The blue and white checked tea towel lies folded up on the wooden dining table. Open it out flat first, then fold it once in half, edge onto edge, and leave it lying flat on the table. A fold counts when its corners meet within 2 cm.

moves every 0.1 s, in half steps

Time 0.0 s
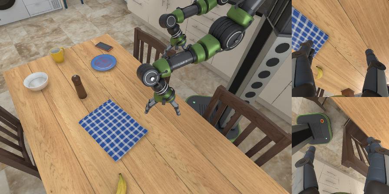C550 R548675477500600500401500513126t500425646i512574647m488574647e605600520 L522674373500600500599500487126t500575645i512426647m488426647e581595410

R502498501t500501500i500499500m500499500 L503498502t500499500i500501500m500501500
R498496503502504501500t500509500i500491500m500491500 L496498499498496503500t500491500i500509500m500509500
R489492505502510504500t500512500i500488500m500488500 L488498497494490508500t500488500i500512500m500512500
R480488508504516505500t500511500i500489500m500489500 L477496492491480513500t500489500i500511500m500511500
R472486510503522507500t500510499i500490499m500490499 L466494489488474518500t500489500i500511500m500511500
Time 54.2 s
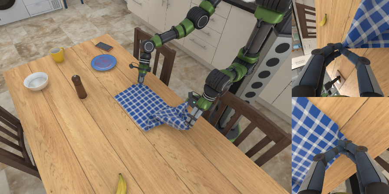C550 R494708456485599506507495600000t500501643i512501646m488504645e578630508 L553680359447566447542575551000t500507645i512496646m488496647e632659438

Rt500508495i500491495m500493497
R502494501
Rt500509494i500490495m500492496
Rt500510494i500490495m500492496
Rt500506497i500494497m500496498
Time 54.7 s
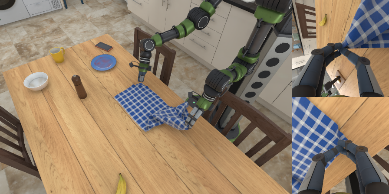C550 R494706456485599506507495600000t500499643i512502646m488504645e579630508 L553680359447566447542575551000t500507645i512496646m488496647e632659438

R503498502t500501499i500498499m500499500
Rt500497501i500501500m500502501
Rm500502501
Rt500498500i500501500m500503500
Rt500490501i500509501m500509501
Rt500478502i500518501m500518501
Rt500475502i500524501m500521501
Rt500480500i500520500
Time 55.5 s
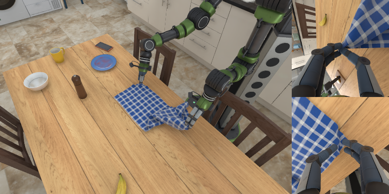C550 R494706456485599506507495600021t500480646i512517647m488519647e579631509 L553680359447566447542575551000t500507645i512496646m488496647e632659438

Rt500490500
hold
Ri500502500
hold
Ri500499500
Rt500501500
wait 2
R503500499493498500500
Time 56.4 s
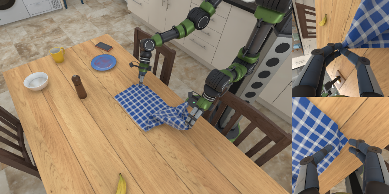C550 R494706456485599506507495600041t500471645i512528647m488528647e579631509 L553680359447566447542575551000t500507645i512496646m488496647e632659438

R501502498485498497500
R499506497477496494500
R498506496473496494500
R501508496473496494500
R499510497475498495500
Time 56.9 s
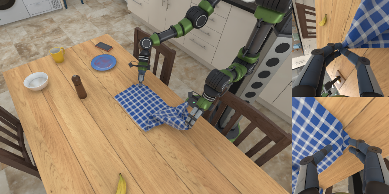C550 R494708454489599489505512599041t500471645i512528647m488528647e577630511 L553680359447566447542575551000t500507645i512496646m488496647e632659438

R502520497481498497500
R501530498
R503532499
R503526502
R512516515
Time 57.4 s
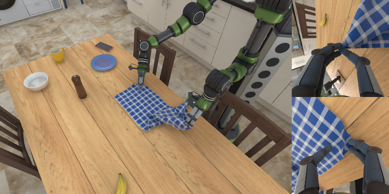C550 R494714453490598482504518598041t500471645i512528647m488528647e572624511 L553680359447566447542575551000t500507645i512496646m488496647e632659438

R519506530
R526504540
R530502545
R527502542i500501500
R523498537m500503501
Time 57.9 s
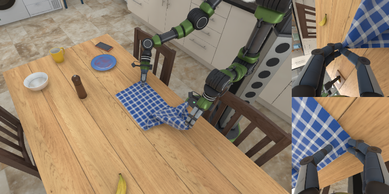C550 R498714461490598482504518598039t500471645i512527647m488526646e581635517 L553680359447566447542575551000t500507645i512496646m488496647e632659438

R516478526
R510458517501500498500i500502500m500504501
R504454508509500497500i500501500m500502500
R502468508521502495500m500500499
R503484507524502492500m500499500
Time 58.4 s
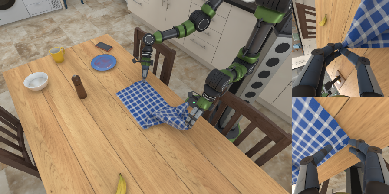C550 R500708464492599489505511599041t500471645i512528647m488529646e585639519 L553680359447566447542575551000t500507645i512496646m488496647e632659438

R502492508523502494500
R501494506521502495500
R503498507517500497500
R502496504509500497500
hold
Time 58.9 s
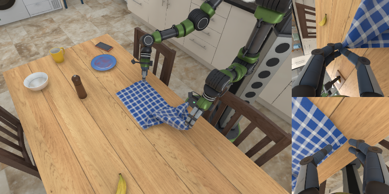C550 R500707465496600502506499600040t500471645i512528647m488528647e582636515 L553680359447566447542575551000t500507645i512496646m488496647e632659438

hold
hold
R493504493500508500500
R484510484500514500500t500504499i500497499m500496499
R476516479499520497500t500502500i500498500m500498500
R476518479499520497500t500505499i500496499m500496499
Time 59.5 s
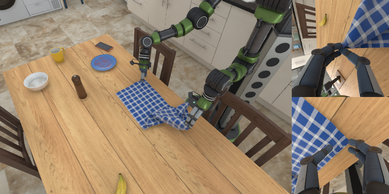C550 R497709463497600502513498599037t500473645i512527646m488526646e578632513 L553680359447566447542575551000t500507645i512496646m488496647e632659438

R480524484498516499500t500500501i500499500m500500501
R488530489
R496528495
R500522500t500499500
R503512502
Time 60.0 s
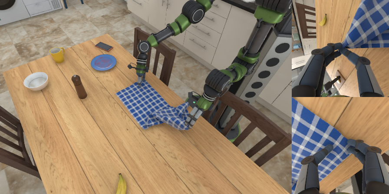C550 R494715460498600502520499598036t500473646i512526646m488526647e569619508 L553680359447566447542575551000t500507645i512496646m488496647e632659438

Rm500500499
hold
hold
R507504504
Re496496499
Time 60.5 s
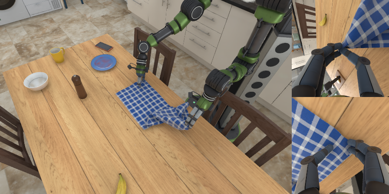C550 R494715460498600501520499598036t500473645i512526646m488527646e567616507 L553680359447566447542575551000t500507645i512496646m488496647e632659438

Rm500499501
hold
hold
Rt500503500i500498500m500497500
Rt500505500i500496500m500495500
R505502503
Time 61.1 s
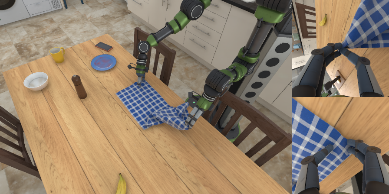C550 R494715460498600502520499598033t500474645i512524646m488525646e566615507 L553680359447566447542575551000t500507645i512496646m488496647e632659438

Rt500505500i500496500
Rt500505500i500496500m500496500
Rt500505500m500496500
Rt500505500i500496500
Rt500505500i500496501m500496501
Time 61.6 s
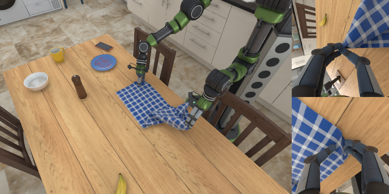C550 R494715460498600502520499598021t500481645i512519646m488520646e566615507 L553680359447566447542575551000t500507645i512496646m488496647e632659438

Rt500505500m500496501
Rt500505500i500496500m500496500
R508504503t500505500i500495500m500495500
Rt500505500i500494500m500495500
Rt500505500
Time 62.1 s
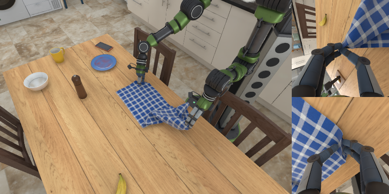C550 R494715460498600502520499598009t500487646i512513647m488514646e567615507 L553680359447566447542575551000t500507645i512496646m488496647e632659438

R507502504t500505500i500495500m500495500
Rt500506500i500494500m500495500
R507504504t500506500i500494500
Rt500506500i500494500m500495500
Ri500494499m500495500
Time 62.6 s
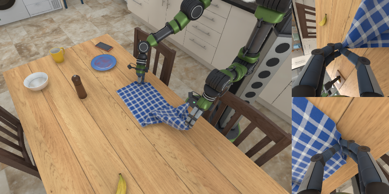C550 R494715460497600501520499598000t500492647i512508648m488510647e567615507 L553680359447566447542575551000t500507645i512496646m488496647e632659438

R508504506t500501499i500493499m500495500
R508504506i500497499m500494500
Rm500494500
Rm500493500
R508502503t500505498i500495498m500497498
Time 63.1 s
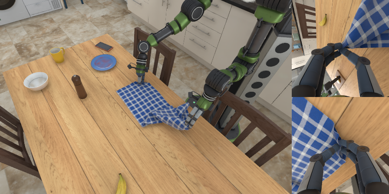C550 R494715461498600502520499598000t500490647i512506647m488506648e568617508 L553680359447566447542575551000t500507645i512496646m488496647e632659438

Rt500512495i500490496m500493496
Rt500518491i500486493m500488493
Rt500520489i500484492m500486493
Rt500519490i500485493
R505502503m500487494
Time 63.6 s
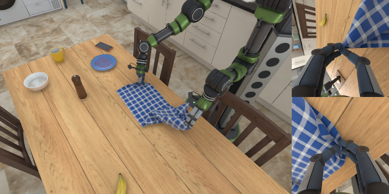C550 R494715460498600502520499598000t500492646i512505647m488505646e569619508 L553680359447566447542575551000t500507645i512496646m488496647e632659438

R505504503
hold
hold
hold
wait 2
R505500503e492484497 L502496501
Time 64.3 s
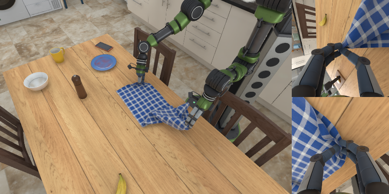C550 R494715460498600501520499598000t500492646i512505647m488505646e567616508 L553680359447566447542575551000t500507645i512496646m488496647e632659438

R505488503e492472497 L502484501e500486500
R505470503e494458498 L502466501e500468500
R505448503e498452499 L502446501e498454499
R506432502500500500500e497442501 L503434502e497446498
R508428503e494436498 L503432502e498444496
